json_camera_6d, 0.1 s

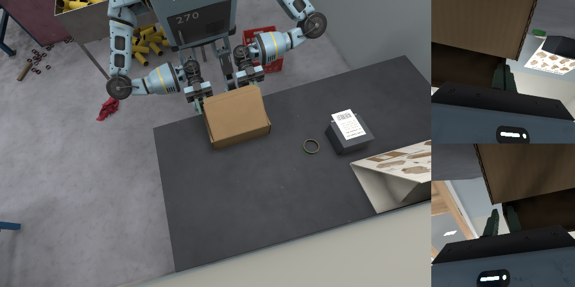R -46 -127 930, 26 90 -35, 96 -28 0, 20. L 169 -191 927, 27 89 -35, 96 -29 1, 2. Base. Camera 1692, -12 -41 -90
{"right": {"position": [-0.046, -0.127, 0.930], "rotation": [0.096, 0.340, 0.935, 0.961, -0.278, 0.003], "gripper": 0.020}, "left": {"position": [0.169, -0.191, 0.927], "rotation": [0.098, 0.339, 0.936, 0.957, -0.290, 0.005], "gripper": 0.002}, "base": [0.000, 0.000, 0.000]}

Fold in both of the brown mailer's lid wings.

{"right": {"position": [-0.053, -0.152, 0.940], "rotation": [0.095, 0.340, 0.935, 0.961, -0.276, 0.002], "gripper": 0.020}, "left": {"position": [0.169, -0.191, 0.927], "rotation": [0.095, 0.344, 0.934, 0.957, -0.289, 0.009], "gripper": 0.000}, "base": [0.000, 0.000, 0.000]}
